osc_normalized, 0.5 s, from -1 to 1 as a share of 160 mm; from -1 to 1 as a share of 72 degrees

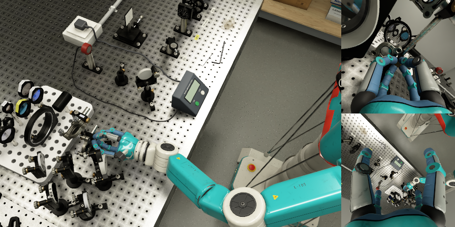R 420 -4 504, 0 0 -100, 0 100 0, 126, tips 0 -73 123, 72 0 123, 0 72 123, -72 0 123. L 720 419 93, 99 16 -5, 6 -9 99, 9, tips 0 11 121, 11 0 122, 0 -12 122, -11 0 122. Camera 385 696 963, 18 -46 -87, -90 -43 4

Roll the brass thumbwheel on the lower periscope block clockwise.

[0.000, 0.000, 0.000, 0.000, 0.000, 0.000, -1.00, 0.000, 0.000, 0.000, 0.000, 0.000, 0.000, 0.000, 0.000, 0.000, 0.000, 0.000, 0.000, 0.002, -0.002, 0.002, 0.359, 0.058, -0.021, 1.00, 0.000, 0.000, 0.000, 0.000, 0.000, 0.000, 0.000, 0.000, 0.000, 0.000, 0.000, 0.000]
